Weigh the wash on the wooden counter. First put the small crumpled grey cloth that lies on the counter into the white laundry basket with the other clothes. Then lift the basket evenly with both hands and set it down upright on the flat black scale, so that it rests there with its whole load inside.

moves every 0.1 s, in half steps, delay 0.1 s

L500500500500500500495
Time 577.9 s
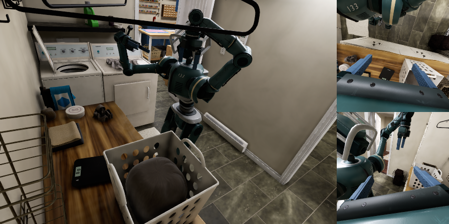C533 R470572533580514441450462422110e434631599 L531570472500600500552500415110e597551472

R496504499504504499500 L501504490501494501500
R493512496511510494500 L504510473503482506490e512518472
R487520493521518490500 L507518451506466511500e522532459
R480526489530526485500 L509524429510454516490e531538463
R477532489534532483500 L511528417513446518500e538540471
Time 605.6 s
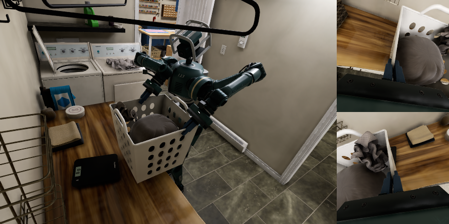C533 R475622456444571458447509585005e465590543 L528623401437571469448491585005e617567467

L501496501497500503500
hold
R493494501 L494494500
R479494498 L480494497
R460496497 L459494493
R443498494 L442496490
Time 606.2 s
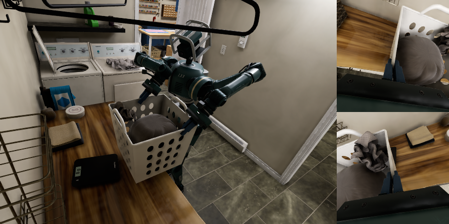C533 R473622456444571458448509585005e464591543 L526623401437571469448490585005e616567466

R431498490 L429496485497500503500
R419496487499502501500 L418496482
R414496487499504501500 L412494482497502503500
R412496488 L411494481
R412496488 L411494481
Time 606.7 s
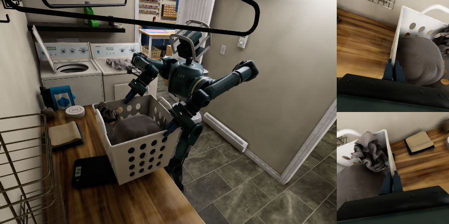C533 R454623452444572458448509585005e460593546 L506623396437571470449490585005e599563455

R412496488 L411494481
R414496487497504503500 L411494481497502503500
R415496488 L414494481e427516468
R425500489 L425500484e441524468
R442510492 L442510487
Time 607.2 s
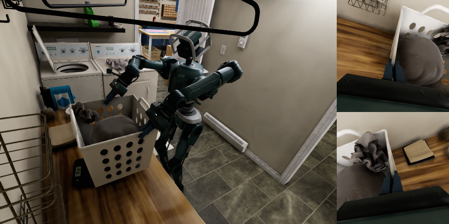C533 R428624447443571459450509586005e460598544 L479624391436571471450491586005e574566445

R463520494 L465520490497500503500
R480524497 L483522494
R492522500 L494520497
R499518504 L501516499
R501508504 L506508500
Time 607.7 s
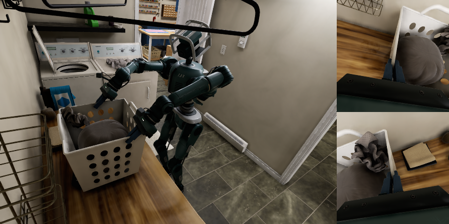C533 R420630446443571459450509586005e460602542 L471631389436571471450491586005e568569442

R503502503
hold
L504498499
hold
R501496501500500500500 L501496501499500501500
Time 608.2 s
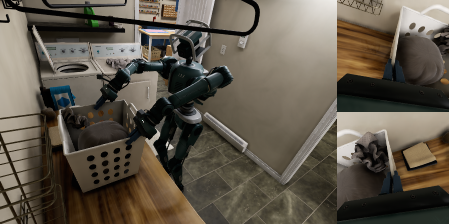C533 R420631446442570459450509586005e460602543 L471632389435570471451490586005e568569441

hold
hold
hold
R503494503 L503494503
hold
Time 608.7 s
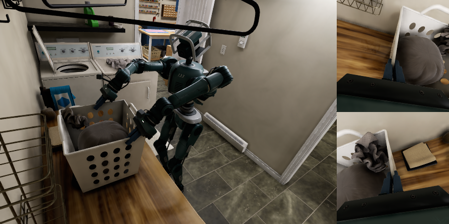C533 R420631446442570459450509586005e460602543 L470632389435570471450490586005e568569442

hold
hold
L501494501499500501500
R501498501500500500539 L500498500500500500539
hold
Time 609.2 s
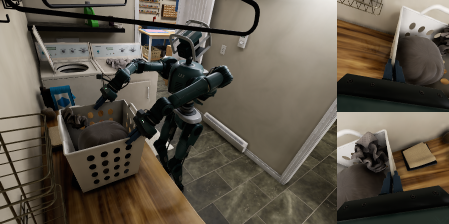C533 R420631446442570459450509586005e460602543 L471632389435570471450490586005e568569442

R501500501
hold
hold
L501502501
hold
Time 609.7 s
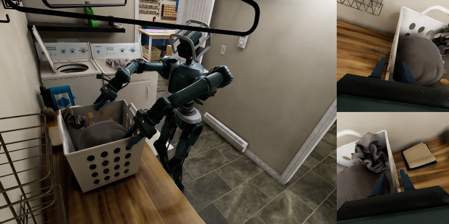C533 R420631446442570459450509586044e460602543 L471632389435570471450490586044e568569442

hold
R504496501 L506492500
R513484507500502500500 L513480502
R520464517500502500503 L524462504499500499503
R525444523 L534444509
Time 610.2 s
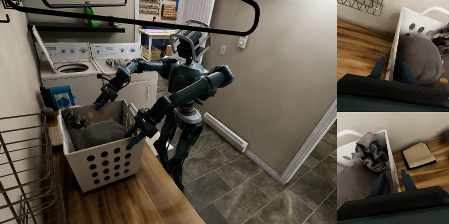C533 R421628447442570459450509586044e459600544 L473629390435570471450490586044e571567443

R520432531500500500515 L542432506500500500518
R512426541 L550428496e558498510
R501430550500500500523 L552432488500500500523
R494438551 L551438483
R493450544501500499514 L543450483500500500515
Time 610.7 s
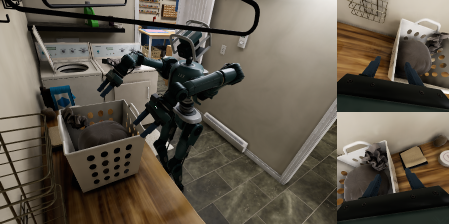C533 R425612456442570459450509586071e455592552 L484613390435570470450491586071e582566446

R494466531 L530464488
R496480516 L517480492
hold
hold
R500500500 L499500499
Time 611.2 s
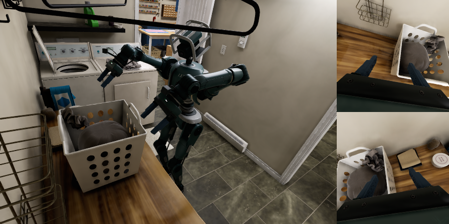C533 R423604463442571459450509586085e452588557 L491604387435570470451491586086e588566447

hold
L500500500
hold
R500500497
hold
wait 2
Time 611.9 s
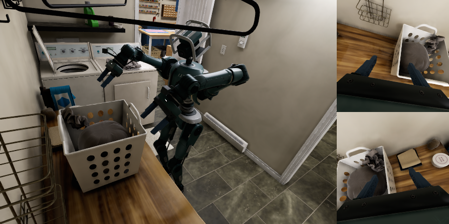C533 R424604463442571459450509586085e453587557 L491604387435570470450491586086e588566447

hold
hold
hold
hold
hold
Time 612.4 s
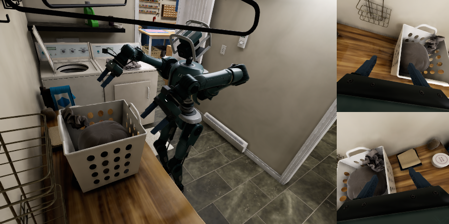C533 R424604463442571459450509586085e453587557 L491604387435570470450491586086e588566447

hold
hold
hold
hold
hold
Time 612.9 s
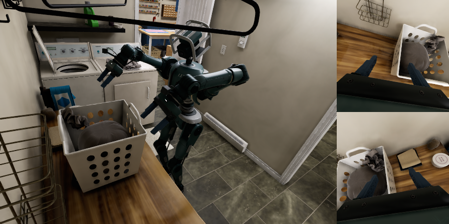C533 R423604463442571459450509586085e453587557 L491604387435570470450491586086e588566447

done
